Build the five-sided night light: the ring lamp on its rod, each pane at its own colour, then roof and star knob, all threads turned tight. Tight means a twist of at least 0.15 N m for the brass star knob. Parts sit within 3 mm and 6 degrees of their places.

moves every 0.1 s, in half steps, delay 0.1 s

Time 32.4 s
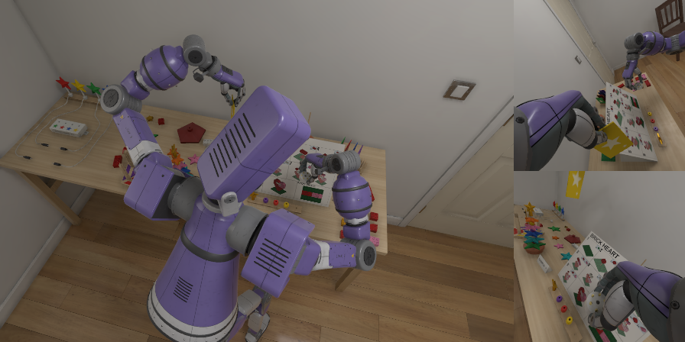C554 R548730404479598493469501595035t515522624i523572625m507572625r490543556e580727327 L480675443500600500401500484000t515461624i524447626m506447625r490457555e393662424

B471542506
B472542506
B473541505
B473541505
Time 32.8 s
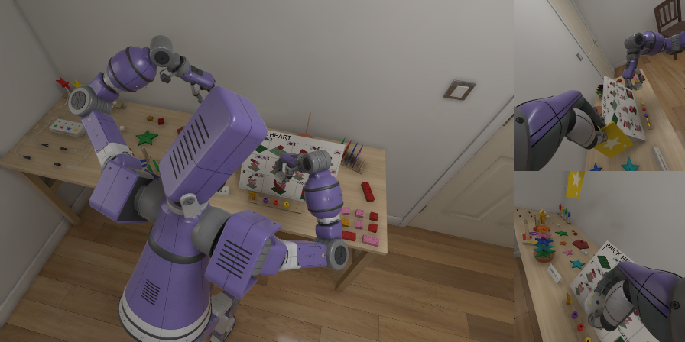C554 R525730404479598492467501594035t515522624i523572625m507572625r490543556e559727328 L457675442500600500402500482000t515461624i524447626m506447625r490457555e370662421

B473540506
B472541506
B472540506
B474539505
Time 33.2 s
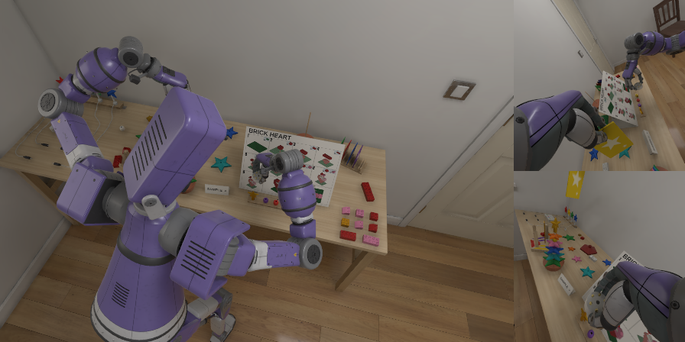C554 R501730403479597492465501594035t515522624i523572625m507572625r490543556e533727328 L432675440500600500402500480000t515461624i524447626m506447625r490457555e342662417

B475537505
B475537505
B475536505
B477535505
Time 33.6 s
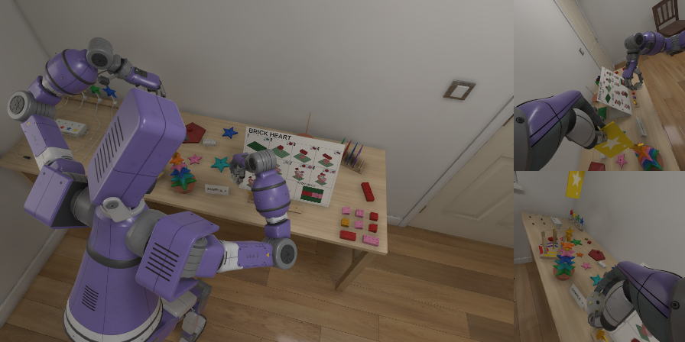C554 R483730403479597491464501593035t515522624i523572625m507572625r490543556e519727327 L413676439500600500402500479000t515461624i524447626m506447625r490457555e327662415

B477534505
B478533504
B479531504
B480530504
